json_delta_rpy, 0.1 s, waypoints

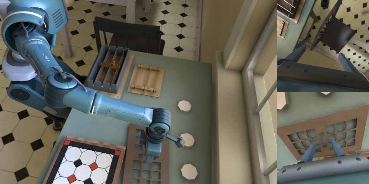R 444 -592 846, -9 2 -100, -21 -98 0, 54. L 515 195 1063, 0 0 -100, 0 100 0, 110. Base. Camera 318 -991 1658, 12 64 -76, 99 -13 4

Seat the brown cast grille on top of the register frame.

{"right": {"position": {"x": -1.0, "y": -1.4, "z": -27.1}, "rotation": {"roll": 0.2, "pitch": -0.5, "yaw": 0.0}}, "left": {"position": {"x": 0.0, "y": -0.1, "z": 0.1}}, "base": {"forward": -0.1, "left": 0.0, "turn_left": 0.0}}
